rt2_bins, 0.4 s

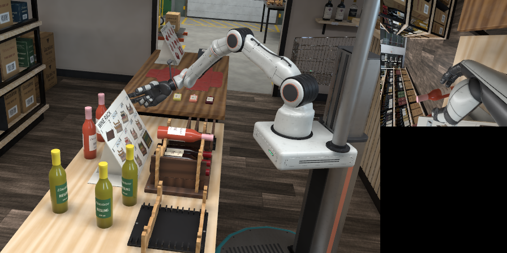R 672 -507 211, 82 57 1, 44 -62 -65, 76, tips 21 18 177, 34 115 178, 9 115 178, -14 57 94, -30 55 84. Base. Camera 796 1380 897, -20 -89 -41, -98 19 6

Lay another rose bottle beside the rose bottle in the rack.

0 160 129 97 49 122 155 113 128 128 128 128 128 128 128 128 128 128 128 128 128 128 128 128 128 128
